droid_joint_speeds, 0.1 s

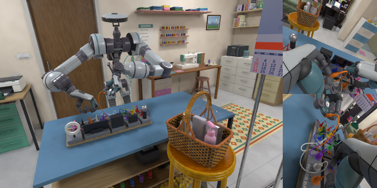R joints 41 60 -18 96 92 -70 -58, 660 -426 116, 14 0 -99, 38 92 5, 10, tips 24 37 133, 26 80 135, 8 55 92. L joints 80 15 -83 114 19 -75 140, 594 -287 192, 13 -79 -60, -92 -32 22, 0, tips 24 -45 134, 28 -69 136, 9 -56 78. Torso joints 518. Base. Camera 1636 -511 576, -84 40 -35, 45 89 -4

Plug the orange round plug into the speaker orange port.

[0.31, 0.01, -0.16, 0.09, -0.13, -0.29, 1.13, 0.92, 0.000, 0.000, 0.000, 0.000, 0.000, 0.000, 0.000, 0.000, 0.000, 0.00, 0.00, 0.00, -0.01, 0.00, 0.01, 0.00, 1.00, 0.000, 0.000, 0.000, 0.000, 0.000, 0.000, 0.000, 0.000, 0.000, 0.000, 0.000, 0.000, 0.00]
